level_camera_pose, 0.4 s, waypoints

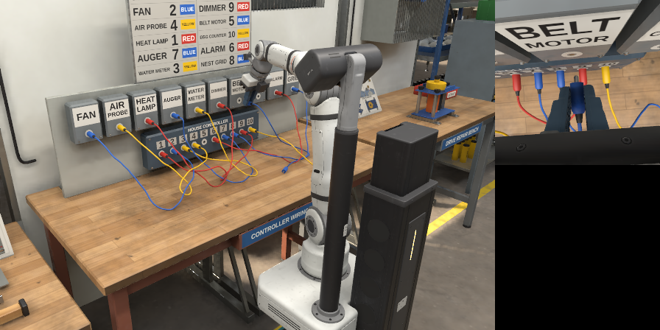R 5 441 1611, -29 90 33, 76 0 65, 14. Base. Camera 661, 0 40 92, 100 -1 0
R501610653471590533576500565014 B500500500

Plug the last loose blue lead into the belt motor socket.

R500610654471590533576500566000
